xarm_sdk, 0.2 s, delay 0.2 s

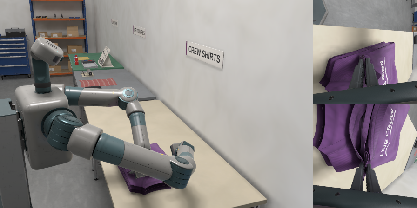R 682 -36 899, 17 71 -68, 10 68 73, 8. L 453 -2 900, 11 72 -68, 10 67 73, 8. Base. Camera -146 -1222 1750, 49 81 -33, 86 -52 1
right.set_servo_cartesian([682.0, -36.2, 899.3, 133.1, 2.8, 168.9])
right.set_gripper_position(56)
left.set_servo_cartesian([453.0, -1.5, 899.8, 133.0, -0.2, 171.5])
left.set_gripper_position(50)
base.move(0.0, 0.0, 0.0)

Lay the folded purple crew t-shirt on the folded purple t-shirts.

right.set_servo_cartesian([680.4, -44.3, 878.5, 131.7, 2.8, 168.4])
right.set_gripper_position(32)
left.set_servo_cartesian([451.9, -9.4, 879.0, 132.0, 0.0, 171.5])
left.set_gripper_position(45)
base.move(0.0, 0.1, 0.0)
